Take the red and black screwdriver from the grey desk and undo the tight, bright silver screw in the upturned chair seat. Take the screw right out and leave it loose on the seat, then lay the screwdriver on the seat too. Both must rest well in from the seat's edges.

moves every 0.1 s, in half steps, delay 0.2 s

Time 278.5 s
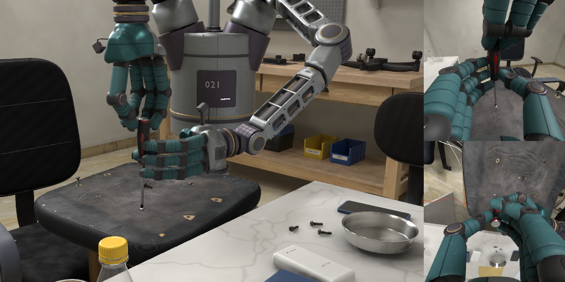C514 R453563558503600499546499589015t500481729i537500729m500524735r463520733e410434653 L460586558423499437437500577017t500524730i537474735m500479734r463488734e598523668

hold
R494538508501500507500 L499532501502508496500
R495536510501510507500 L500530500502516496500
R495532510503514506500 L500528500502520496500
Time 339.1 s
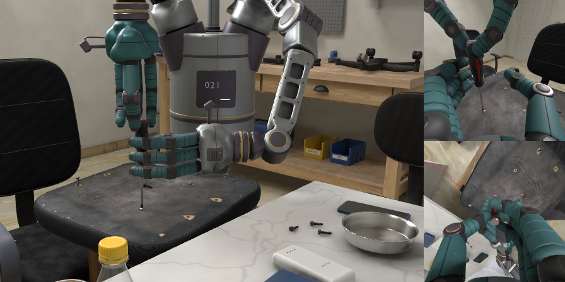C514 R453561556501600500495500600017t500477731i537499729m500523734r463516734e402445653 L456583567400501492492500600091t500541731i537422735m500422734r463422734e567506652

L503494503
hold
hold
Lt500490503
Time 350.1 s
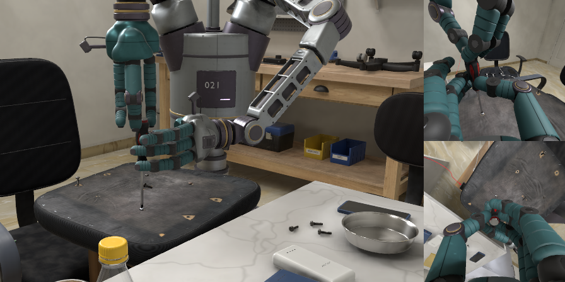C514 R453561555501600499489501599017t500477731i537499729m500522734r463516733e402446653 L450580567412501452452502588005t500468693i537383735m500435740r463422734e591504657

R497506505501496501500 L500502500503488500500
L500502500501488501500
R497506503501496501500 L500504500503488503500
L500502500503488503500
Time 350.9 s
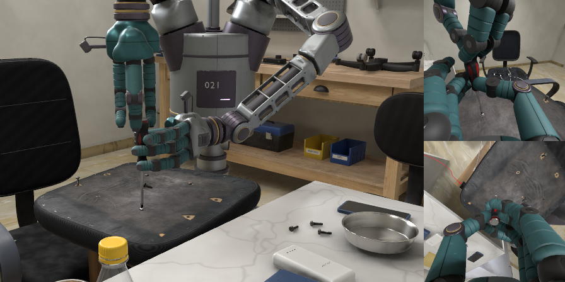C514 R453561555501600499486501599017t500477731i537499729m500522734r463516733e402446652 L448581565421501438438502579004t500466690i537383735m500434740r463422734e595513662

R496506504
Lt500510512i500499498m500491500
Lt500520520i500502499m500486499
Lt500520520i500503500
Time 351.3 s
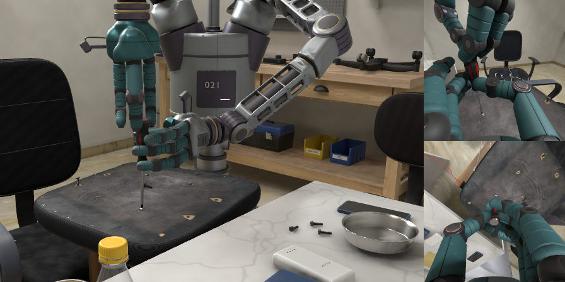C514 R453561555501600499486501599017t500477731i537499729m500522734r463516733e402446653 L448581565421500438438502579006t500467691i537383734m500433740r463422734e595514662

Lt500522518i500506501m500491497
Lt500515513i500507501m500496497
Lt500509509i500506501
Li500506501m500500498
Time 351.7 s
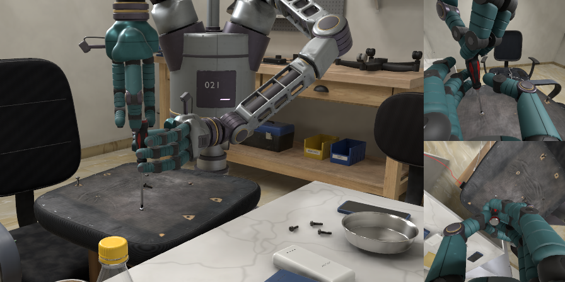C514 R453561555501600499486501599017t500477731i537499729m500522734r463516733e402446653 L449581565422500438438501578042t500491714i537389735m500420738r463422734e595514663

Li500506500m500502498
Li500506500m500503498
Li500505500
Lt500499500i500506500
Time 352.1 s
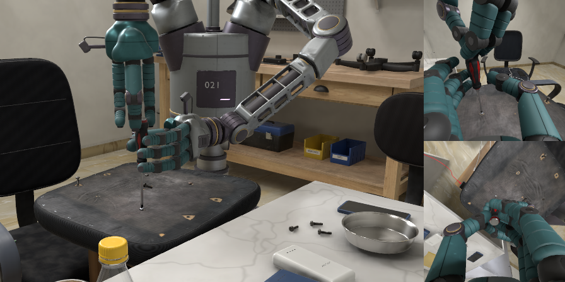C514 R453561555501600499486501599017t500477731i537499729m500522734r463516733e402446653 L449581565422500438438500578044t500495719i537398735m500422735r463422734e595514663

Li500506500
Li500506500
L501498501i500506500
R501506504501500501500 L505498503500508500500i500506500
R500506506501502501500 L512500505500518500500i500506499
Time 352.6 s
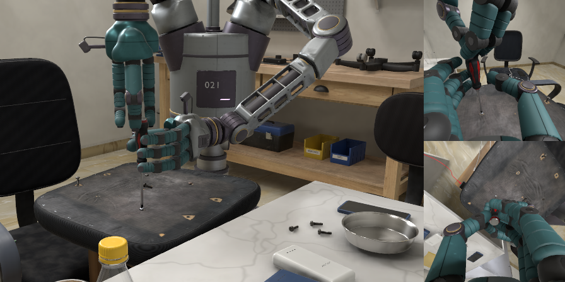C514 R453561555501600499486501599017t500477731i537499729m500522734r463516733e402445653 L449581565422500438438501578043t500494719i537406735m500423735r463422734e595514663

R498506504500502503500 L518500502500524500500
R498506504500502503500 L517502504500524500500i500502500
R501506504501502501500 L515500502500524500500
R500506506501504501500 L514500501501522499500
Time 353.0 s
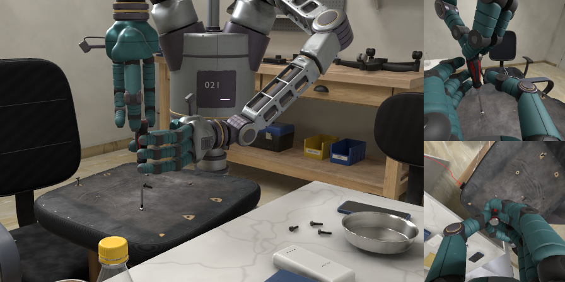C514 R452561555501600499489501599017t500477731i537499729m500522734r463516733e402445653 L451582566413500450450500587043t500494719i537412734m500423735r463422734e593507659

R500506506 L516498497501522499500
L514496498499522499500
L516496497499522499500
L514496495500522500500
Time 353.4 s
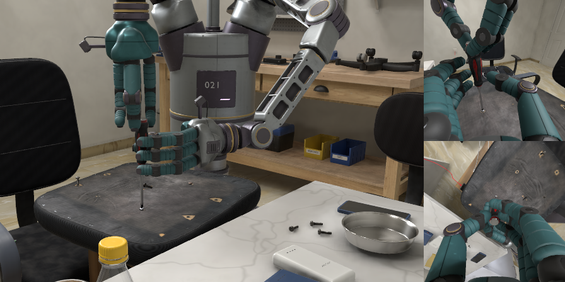C514 R453561556501600499491501600017t500477731i537499729m500522734r463516733e402445653 L454583567406501465465500594043t500494719i537411735m500423735r463422734e586501655

L515496492500522500500
L512496492500522500500
L512496492500522500500
L510496494500520500500
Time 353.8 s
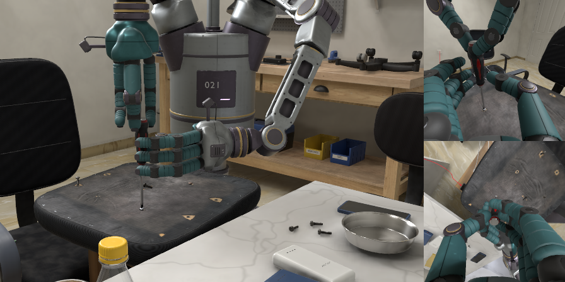C514 R452561556501600499491501600017t500477731i537499729m500522734r463516733e402445653 L457583566402501480480500598043t500494719i537412735m500423735r463422734e576502652

L506496497499512501500
hold
hold
R501506504
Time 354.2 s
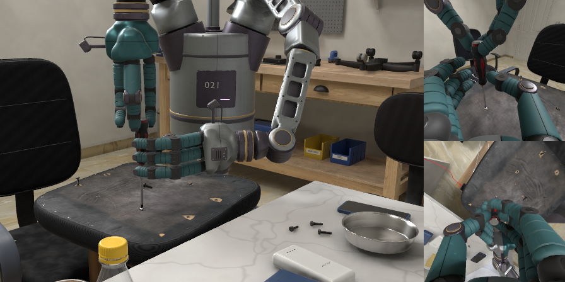C514 R452561555501600499491501600017t500477731i537499729m500522734r463516733e402445653 L458583565400501493493500600043t500494719i537412735m500422735r463422734e567507652

L503498500
hold
L503496497
L502494496
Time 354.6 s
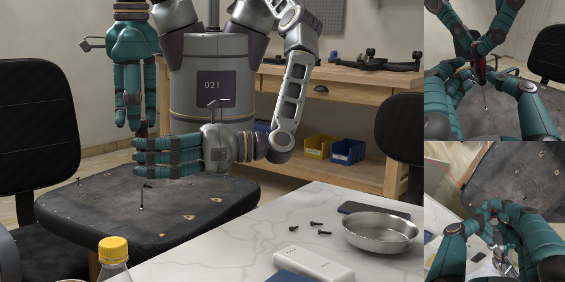C514 R453561555501600499491501600017t500477731i537499729m500522734r463516733e402445653 L459583564400501492492500600043t500494719i537411735m500422735r463422734e567508653

L503496495
L503496495t500500501
R500506506 L503496495t500502503
Lt500504505
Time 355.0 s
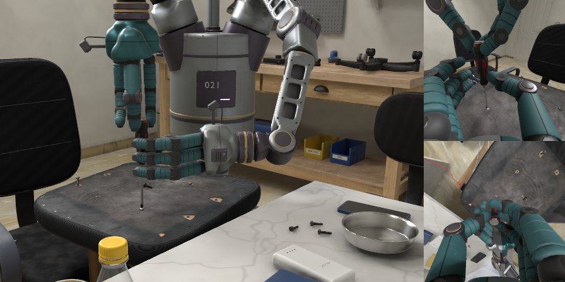C514 R453561555501600499491501600017t500477731i537499729m500522734r463516733e402445653 L459583563400501493493500600044t500494719i537412735m500422735r463422734e566509653

Lt500504505
Lt500503504
hold
Lt500498499
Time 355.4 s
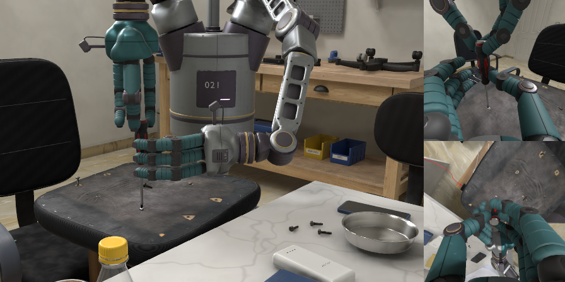C514 R452561555501600499491501600017t500477731i537499729m500522734r463516733e402445653 L459583562400501492492500600048t500499725i537412735m500422735r463422734e565510653

Lt500495496
Lt500507502i500517501m500517500r500517500
Lm500510502r500511502
Lt500495495i500514502m500508503r500508503
L503496503t500491493i500511502m500506503r500506503
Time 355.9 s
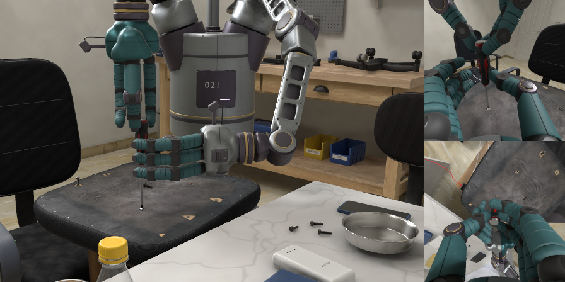C514 R453561555501600499491501600017t500477731i537499729m500522734r463516733e402445653 L459583562400501492492500600043t500501725i537420735m500430735r463430735e565510653

Li500510502m500509502r500509502
Lt500493495i500512501m500511501r500511501
Lt500493497i500512501m500512501r500511501
Lt500492498i500512501m500512501r500511501
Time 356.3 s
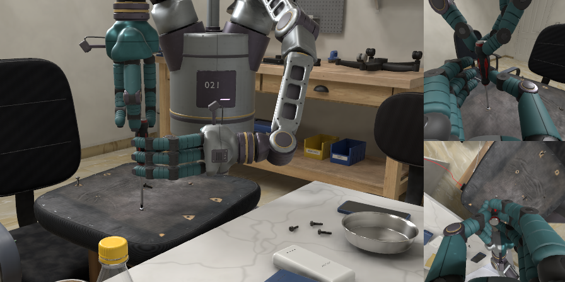C514 R453561555501600499491501600017t500477731i537499729m500522734r463516733e402445653 L459583563400501492492500600030t500498722i537435738m500439738r463439738e565510653

Lt500493499i500511500m500512500r500511500
Lt500494500i500512500m500512500r500512500
Lt500496500i500512500m500513499r500512500
Lt500497500r500512500
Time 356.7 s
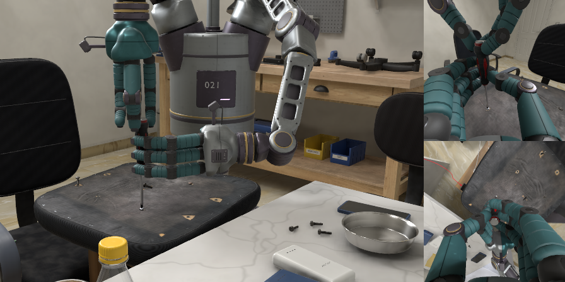C514 R452561555501600499491501600017t500477731i537499729m500522734r463515733e402445653 L459583563400501492492500600017t500496723i537445739m500451739r463452739e565510653

Lt500498498m500512498r500513499
L500494503500498500500t500498496
L498496504500496500500t500497494
R501506504501498501500 L500496506500496500500t500495492r501509498
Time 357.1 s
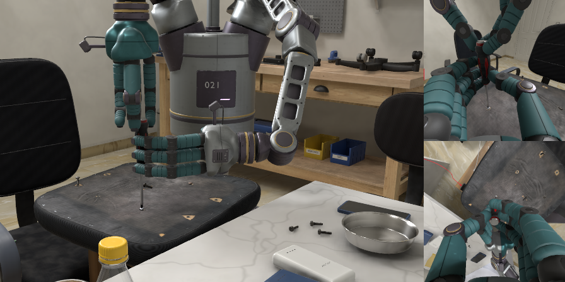C514 R452561555501600499491501600017t500477731i537499729m500522734r463516733e402445653 L459583562400501492492500600016t500498724i537449740m500454740r463458740e566509653

L501496507500496500500
R500506503501496501500 L501496507500496500500
L501496507500496500500t500492498
Lt500492499
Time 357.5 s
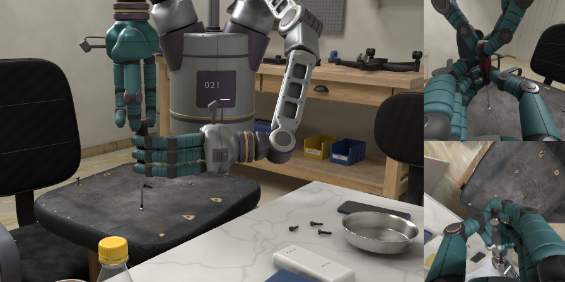C514 R453561556501600499490501600017t500477731i537499729m500522734r463516733e402445653 L459583562401501488488500599016t500500721i537451739m500456739r463460739e569506652

hold
hold
Li500507499m500509498
Li500508499
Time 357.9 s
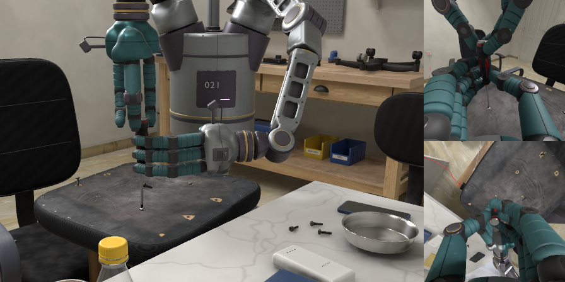C514 R453561556501600499489501599017t500477731i537499729m500522734r463516733e402445653 L459583562401501487487500599015t500499723i537450740m500455740r463460739e570506652

L503496506503500500500
L503496506507500502500
L501496504511500503500
L501496504513500502500
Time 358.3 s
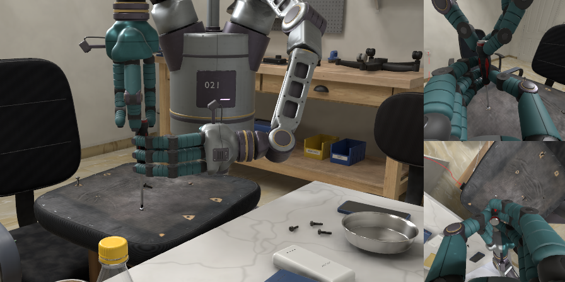C514 R453561556501600499489501599017t500477731i537499729m500522734r463516733e402445653 L459583562401501487487498599015t500499723i537451740m500455740r463459740e570506652

L501496504513500502500
L501494504514500501500
L501494504511500501500
hold
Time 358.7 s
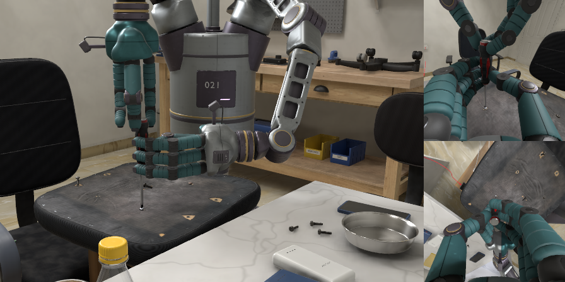C514 R453561555501600499489501599017t500477731i537499729m500522734r463516733e402445653 L459582562401501487487489598016t500499723i537453740m500455740r463457740e570505652

Li500504499r500511498
hold
hold
L500498506494500500500
L500500506489500499500
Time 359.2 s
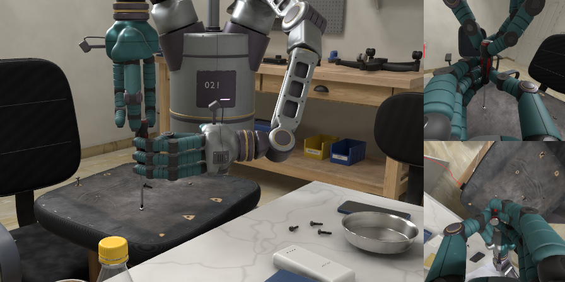C514 R453561555501600499489501599017t500477731i537499729m500522734r463516733e402445653 L459582562401501487487488598016t500499723i537454739m500455740r463457740e570505652

L501502504485500498500
L501502504485500498500
L501502504485500498500
L501502504483502496500
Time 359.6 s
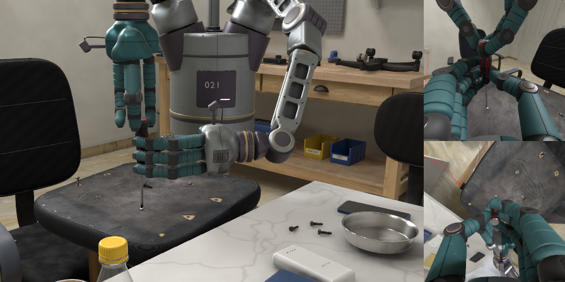C514 R453561556501600499489501599017t500477731i537499729m500522734r463516733e402445653 L459583562401501486486498599015t500499723i537451739m500455739r463460740e570506653

L501502504482502498500i500508499r500506499
L501502504482500498500i500510499r500504499
Lr500502499
Lm500508498r501500499
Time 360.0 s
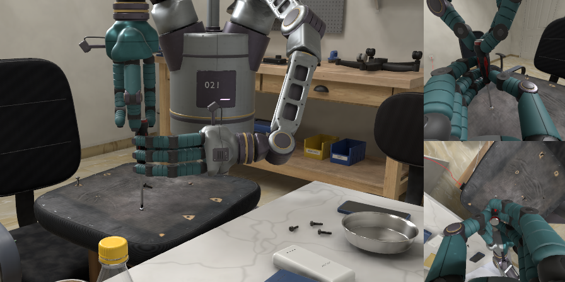C514 R452561556501600499489501599017t500478731i537499729m500523734r463516734e402445653 L459584562401501487487510599015t500499723i537447740m500455739r463463739e570508653

Lr501502499
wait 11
Lm500516497r500505499
Lm500514499r500507499
Lr500508499
Lm500512498
Lr500506499
hold
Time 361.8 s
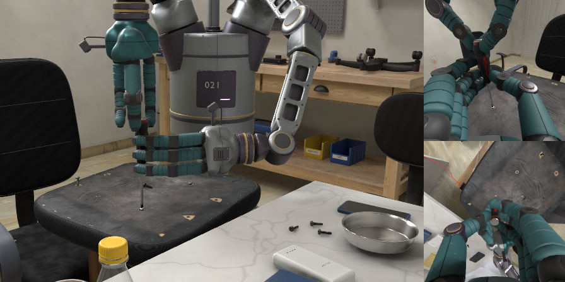C514 R453561556501600499489501599017t500478731i537499729m500523734r463516734e402445653 L459584562401501486486511598015t500499724i537448740m500457740r463465739e571508653

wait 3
Lt500498500i500505500m500507499r500499501
Lt500522510i500481503m500487502r500481504
L500498506497502500500t500569519i500437495m500456501r500414494
Lt500605511i500403475m500443497r500397482
L501494501t500591501i500413467m500441492r500411473
Lt500563490r500455478
